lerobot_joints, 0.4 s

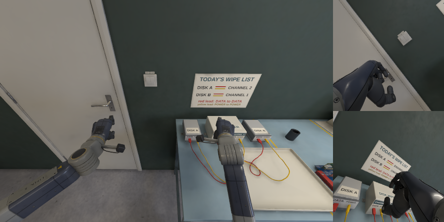R joints 17 13 -19 113 -19 -56 25, 567 -253 222, 57 -12 -81, 76 -29 58, 16, tips 16 25 106, 17 69 108, 7 43 74, -10 40 66, -21 39 59. L joints 76 63 -101 117 -12 -49 77, 559 266 241, 66 6 -75, -74 -7 -67, 15, tips 17 -25 106, 17 -69 107, 6 -43 75, -10 -40 66, -21 -39 60. Torso joints 660. Base. Head 0 37. Camera 120 1 685, 79 0 -61, 0 -100 0
{"right_j1.pos": 16.7, "right_j2.pos": 12.7, "right_j3.pos": -18.8, "right_j4.pos": 113.4, "right_j5.pos": -19.5, "right_j6.pos": -56.4, "right_j7.pos": 25.4, "right_grip.pos": 16, "right_thumb_x.pos": 16.4, "right_thumb_y.pos": 25.4, "right_thumb_z.pos": 106.0, "right_index_x.pos": 17.1, "right_index_y.pos": 69.0, "right_index_z.pos": 107.5, "right_middle_x.pos": 6.6, "right_middle_y.pos": 43.3, "right_middle_z.pos": 74.0, "right_ring_x.pos": -9.7, "right_ring_y.pos": 40.0, "right_ring_z.pos": 66.0, "right_little_x.pos": -21.1, "right_little_y.pos": 38.9, "right_little_z.pos": 59.4, "left_j1.pos": 76.2, "left_j2.pos": 62.9, "left_j3.pos": -101.5, "left_j4.pos": 116.7, "left_j5.pos": -12.1, "left_j6.pos": -49.4, "left_j7.pos": 76.7, "left_grip.pos": 16, "left_thumb_x.pos": 17.2, "left_thumb_y.pos": -25.4, "left_thumb_z.pos": 105.9, "left_index_x.pos": 17.2, "left_index_y.pos": -68.5, "left_index_z.pos": 107.5, "left_middle_x.pos": 5.9, "left_middle_y.pos": -43.2, "left_middle_z.pos": 74.5, "left_ring_x.pos": -9.9, "left_ring_y.pos": -40.2, "left_ring_z.pos": 66.0, "left_little_x.pos": -21.3, "left_little_y.pos": -38.8, "left_little_z.pos": 59.9, "t1.pos": 660.2, "forward.pos": 0.0, "left.pos": 0.0, "turn_left.pos": 0.0, "pan.pos": 0.1, "tilt.pos": 37.3}

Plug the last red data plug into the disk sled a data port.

{"right_j1.pos": 28.2, "right_j2.pos": 9.4, "right_j3.pos": -16.5, "right_j4.pos": 116.1, "right_j5.pos": 10.0, "right_j6.pos": -46.5, "right_j7.pos": -5.3, "right_grip.pos": 17, "right_thumb_x.pos": 16.0, "right_thumb_y.pos": 25.3, "right_thumb_z.pos": 105.9, "right_index_x.pos": 16.8, "right_index_y.pos": 69.4, "right_index_z.pos": 107.4, "right_middle_x.pos": 6.7, "right_middle_y.pos": 43.7, "right_middle_z.pos": 73.5, "right_ring_x.pos": -9.8, "right_ring_y.pos": 40.0, "right_ring_z.pos": 65.9, "right_little_x.pos": -21.4, "right_little_y.pos": 39.6, "right_little_z.pos": 58.7, "left_j1.pos": 76.2, "left_j2.pos": 62.8, "left_j3.pos": -101.5, "left_j4.pos": 116.6, "left_j5.pos": -12.1, "left_j6.pos": -49.3, "left_j7.pos": 76.7, "left_grip.pos": 16, "left_thumb_x.pos": 17.2, "left_thumb_y.pos": -25.4, "left_thumb_z.pos": 105.9, "left_index_x.pos": 17.1, "left_index_y.pos": -68.6, "left_index_z.pos": 107.5, "left_middle_x.pos": 5.9, "left_middle_y.pos": -43.3, "left_middle_z.pos": 74.7, "left_ring_x.pos": -9.8, "left_ring_y.pos": -40.3, "left_ring_z.pos": 66.6, "left_little_x.pos": -20.5, "left_little_y.pos": -38.8, "left_little_z.pos": 59.9, "t1.pos": 660.2, "forward.pos": 0.0, "left.pos": 0.0, "turn_left.pos": 0.0, "pan.pos": 0.1, "tilt.pos": 37.3}
